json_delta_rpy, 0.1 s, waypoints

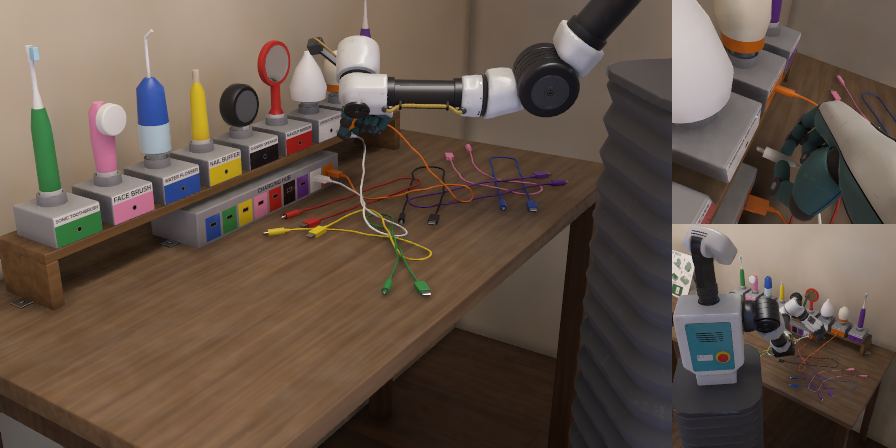R 477 -494 91, 30 -25 -92, -64 -77 0, 0, tips 18 35 106, 19 55 108, 6 45 62, -10 43 55, -22 42 51. Base. Camera 614 1021 533, -7 -92 -38, -100 8 -1

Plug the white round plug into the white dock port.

{"arm": {"position": {"x": 9.3, "y": -8.8, "z": 1.0}, "rotation": {"roll": 1.3, "pitch": 1.5, "yaw": 0.7}, "grip": 0.01, "thumb": {"thumb_x": 0.8, "thumb_y": 8.6, "thumb_z": -4.2}, "index": {"index_x": 1.9, "index_y": -9.0, "index_z": -6.0}, "middle": {"middle_x": 0.0, "middle_y": 0.1, "middle_z": 0.9}, "ring": {"ring_x": -0.2, "ring_y": 0.4, "ring_z": 0.6}, "little": {"little_x": 0.4, "little_y": 0.0, "little_z": 0.2}}, "base": {"forward": 0.0, "left": 0.3, "turn_left": 0.0}}
